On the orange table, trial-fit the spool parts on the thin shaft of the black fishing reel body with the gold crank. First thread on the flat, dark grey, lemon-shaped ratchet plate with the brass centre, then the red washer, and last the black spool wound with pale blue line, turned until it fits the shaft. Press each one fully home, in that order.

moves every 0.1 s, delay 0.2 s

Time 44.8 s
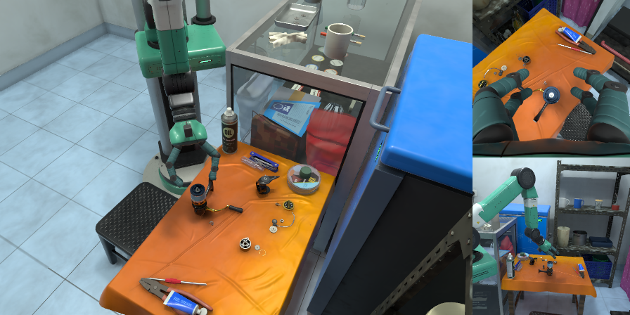C546 R474650380518574435404500474068t518458644i518542644m482541644r482458644e459532433

R497482512
R498491506
hold
hold
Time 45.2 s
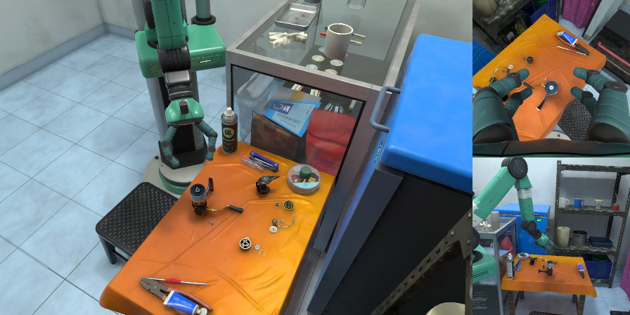C546 R472640386517574435404500474068t518458644i518542644m482541644r482458644e457521444

hold
hold
hold
hold
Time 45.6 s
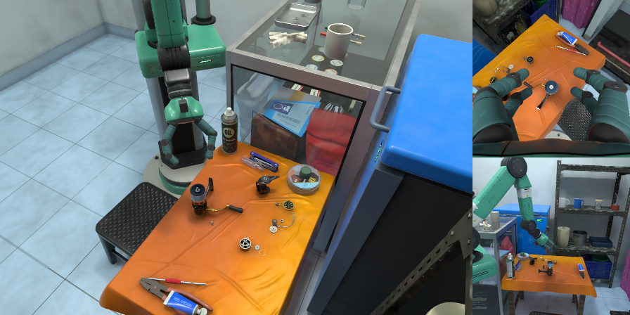C546 R472640386517574435404500474068t518458644i518542644m482541644r482458644e456520445

hold
hold
hold
hold
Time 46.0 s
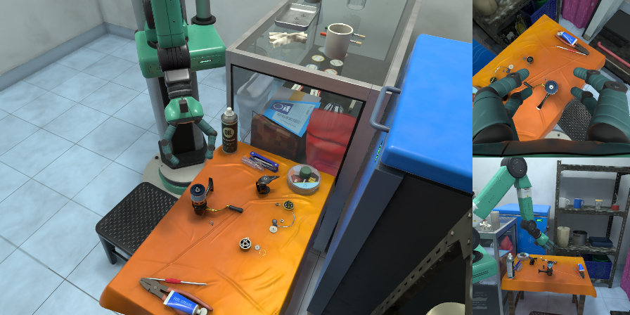C546 R472640386517574435404500474068t518458644i518542644m482541644r482458644e456520445

done
